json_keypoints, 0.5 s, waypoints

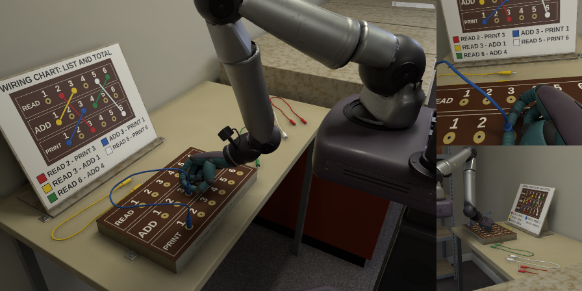R 432 179 50, 18 65 -74, 96 -28 0, 1, tips 17 35 106, 20 57 109, 7 45 63, -10 43 56, -22 41 51. Base. Camera 4 734 612, 44 -73 -52, -85 -52 0
{"arm": {"points": [410.3, 101.6, 139.3, 422.3, 182.0, 50.4, 442.3, 176.3, 50.3], "thumb": [17.3, 35.3, 105.9], "index": [20.0, 57.2, 108.7], "middle": [6.6, 44.9, 62.5], "ring": [-9.9, 42.9, 56.3], "little": [-21.6, 41.4, 51.2]}, "base": [0.0, 0.0, 0.000]}

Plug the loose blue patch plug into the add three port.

{"arm": {"points": [409.6, 98.9, 147.0, 417.9, 180.3, 58.1, 445.4, 172.4, 58.0], "thumb": [17.4, 30.4, 106.5], "index": [20.4, 61.7, 108.6], "middle": [6.6, 45.0, 62.4], "ring": [-10.0, 43.1, 56.1], "little": [-21.1, 41.0, 51.5]}, "base": [0.0, -0.1, 0.000]}
